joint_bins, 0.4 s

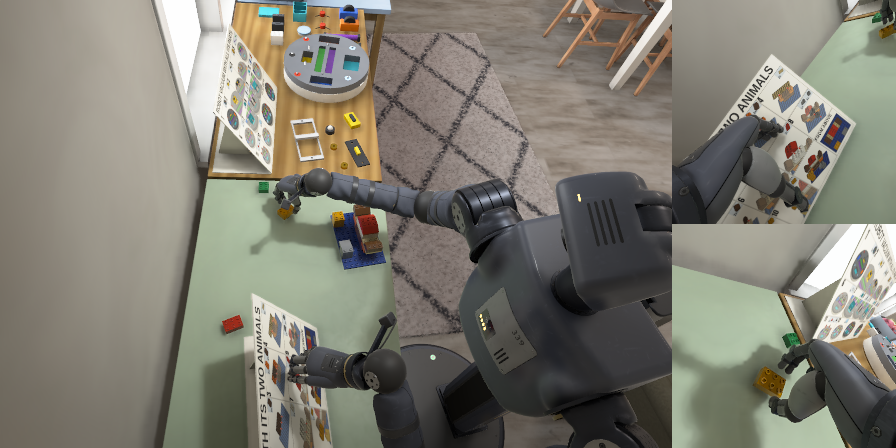R joints -11 34 29 96 12 -71 41, 387 -615 36, 0 0 -100, 52 -86 0, 43, tips 15 18 124, 24 76 125, 7 76 125, -10 40 66, -22 39 60. L joints 42 10 -57 121 24 -99 37, 420 -60 202, 0 0 -100, -82 57 0, 96, tips 15 12 123, 21 -106 124, 4 -106 125, -13 -107 122, -28 -104 102. Torso joints 740. Base. Camera 533 179 1159, -20 -52 -83, -96 25 8

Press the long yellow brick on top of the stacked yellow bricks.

129 126 126 122 126 135 128 90 128 132 128 128 124 128 127 124 128 128 128 128 128 128 128 128 128 128 128 128 128 128 255 128 128 128 128 128 128 128 128 128 128 128 128 128 128 128 128 128 128 128
